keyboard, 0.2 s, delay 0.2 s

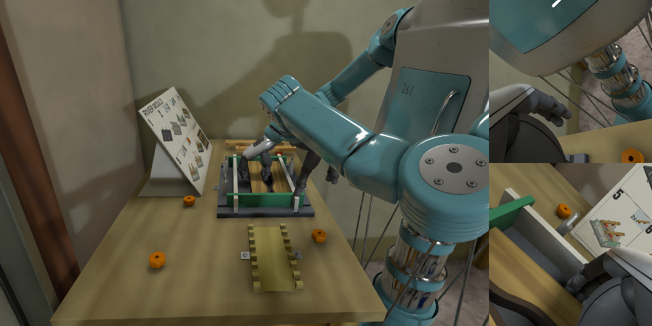R 42 393 752, 6 100 0, -100 6 -4, 39, tips 14 17 124, 21 71 126, 4 72 125. L 166 288 524, 0 100 0, -83 0 -56, 96, tips 15 9 124, 22 -103 125, 4 -103 126. Base. Camera 431, 1 41 91, 100 -2 0

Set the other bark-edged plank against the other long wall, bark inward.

R> a1 x15 thumb 0 -1 1
